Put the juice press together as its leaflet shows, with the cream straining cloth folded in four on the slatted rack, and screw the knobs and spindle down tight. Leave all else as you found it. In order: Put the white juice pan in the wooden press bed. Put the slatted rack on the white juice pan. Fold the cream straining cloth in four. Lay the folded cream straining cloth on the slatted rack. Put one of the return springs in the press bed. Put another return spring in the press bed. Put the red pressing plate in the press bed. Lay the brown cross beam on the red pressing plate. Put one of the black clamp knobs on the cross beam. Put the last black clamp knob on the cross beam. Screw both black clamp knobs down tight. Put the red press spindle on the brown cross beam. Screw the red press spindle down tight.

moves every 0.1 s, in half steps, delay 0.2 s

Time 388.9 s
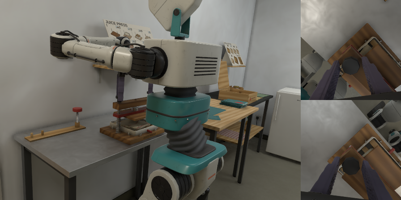C512 R506561572500600500519500402049e569497612 L468561526500600500454500589049e420500469

R500502500500392500500 L500500500500392500500
R500500500500392500500e500506502 L500500500502390500500
R500500500500390500500 L500500500502390500500
R500500500500390500500 L500500500500392500500
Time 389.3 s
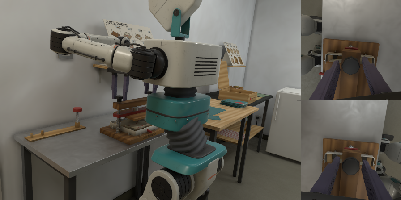C512 R506561572500600500580500440049e569500612 L468561526500600500406500534049e421497468

R500500500500392500500 L500500500500392500500
R500500500500392500500e498504500 L500500500500390500500
R500500500500390500500 L500500500500390500500
R500500500500390500500 L500500500500390500500
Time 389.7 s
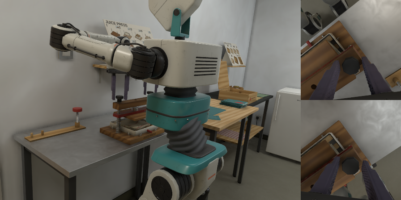C512 R506561572500600500598500520049e568502612 L468561526500600500412500453049e421494468

R500502500500390500500 L500500500500392500500e506478499
R500502500500390500460 L500500500500392500460
R500500500500392500460e498502500 L500500500500390500460
R500500500500406500460 L500500500500406500460
